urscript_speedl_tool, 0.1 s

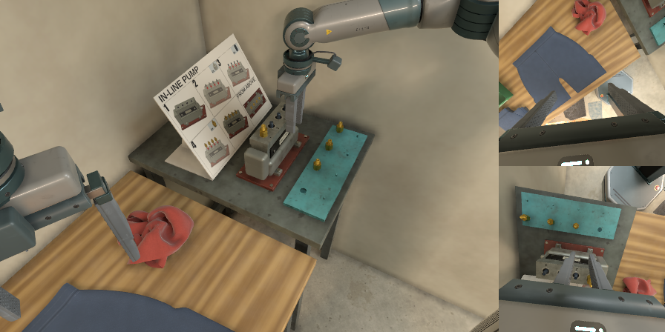R 94 563 691, 0 100 1, -50 1 -86, 33. L -227 358 170, 0 100 0, 87 0 50, 128. Base. Camera 752, -4 72 69, 100 5 0

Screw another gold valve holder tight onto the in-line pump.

speedl(in_tool([0.103, -0.001, 0.111, -0.03, -0.04, -2.07]), a=5) # right
rq_move(189) # right
speedl(in_tool([0.000, 0.000, 0.000, 0.00, 0.00, 0.00]), a=5) # left
rq_move(0) # left
set_base([0.000, 0.000, 0.00])
